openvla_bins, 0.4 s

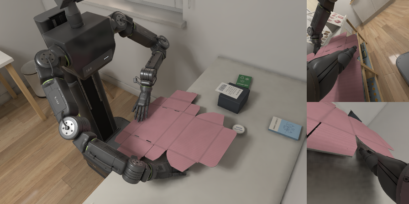R 61 306 948, 28 62 73, 89 -45 3, 25, tips 46 87 63, 22 120 81, 4 129 85, -15 122 82, -34 103 71. L -56 47 1228, 9 70 70, 34 -69 64, 24, tips 46 -87 62, 23 -120 81, 4 -127 88, -15 -122 82, -34 -103 72. Base. Camera 1665, -9 -70 -71

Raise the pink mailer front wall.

128 128 128 128 128 128 78 128 128 128 128 128 128 128 128 128 128 128 128 128 128 128 123 119 110 119 118 119 75 128 128 128 128 128 128 128 128 128 128 128 128 128 128 128 128 128 128
